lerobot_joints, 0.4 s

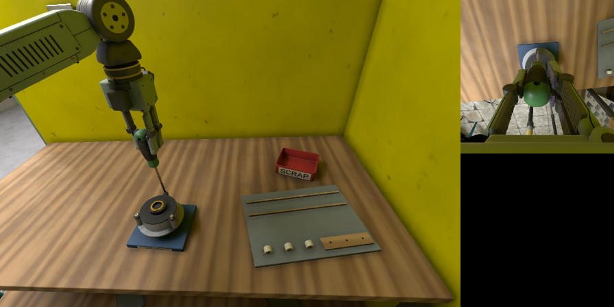R joints -70 119 76 86 62 104 -32, 693 172 246, 0 1 -100, 14 -99 -1, 31. Torso joints 607. Base. Camera 359 -165 511, 75 30 -58, 33 -94 -6
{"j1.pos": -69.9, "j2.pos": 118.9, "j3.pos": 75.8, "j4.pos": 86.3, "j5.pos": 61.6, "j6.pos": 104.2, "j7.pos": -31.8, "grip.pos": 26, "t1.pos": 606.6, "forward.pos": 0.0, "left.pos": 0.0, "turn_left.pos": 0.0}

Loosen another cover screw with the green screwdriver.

{"j1.pos": -69.9, "j2.pos": 118.3, "j3.pos": 75.5, "j4.pos": 86.9, "j5.pos": 61.6, "j6.pos": 104.0, "j7.pos": -87.2, "grip.pos": 18, "t1.pos": 606.4, "forward.pos": 0.0, "left.pos": -0.1, "turn_left.pos": 0.0}
